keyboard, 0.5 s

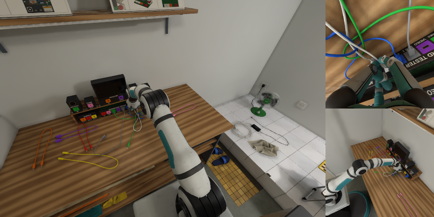R -246 735 790, -16 92 35, -40 -38 83, 29, tips 0 28 100, 7 -2 147, 14 13 152, -14 14 151, -9 -1 147. Base. Camera 783, 0 68 73, 100 0 0

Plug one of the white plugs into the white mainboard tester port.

> a6 f6 w10 x15
